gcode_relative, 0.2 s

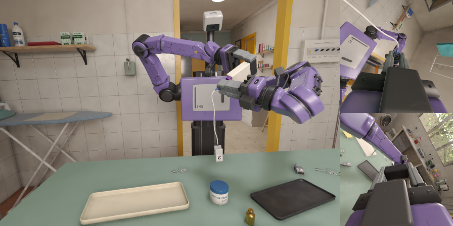R 447 104 399, 74 58 -34, 56 -25 79, 59. L 512 4 337, -61 -77 19, 56 -26 79, 19. Base. Camera 1096 -87 379, -97 -14 -21, -14 99 -4

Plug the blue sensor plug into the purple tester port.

T1 G91 G1 X0.0 Y0.0 Z0.0 A0.0 B0.0 C0.0 S49.3
T2 G91 G1 X0.0 Y0.0 Z0.0 A0.0 B0.0 C0.0 S0.0
